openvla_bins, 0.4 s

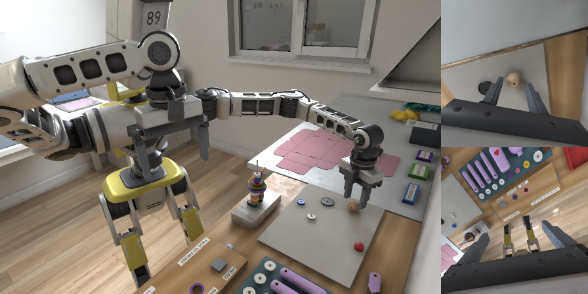R -85 31 535, 6 89 45, -84 28 -45, 110. L 408 158 835, 6 89 45, 39 39 -83, 47. Base. Camera 1369, -6 -89 -45

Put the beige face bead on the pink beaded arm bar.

128 128 128 128 128 128 255 129 143 136 128 128 128 108 128 128 128
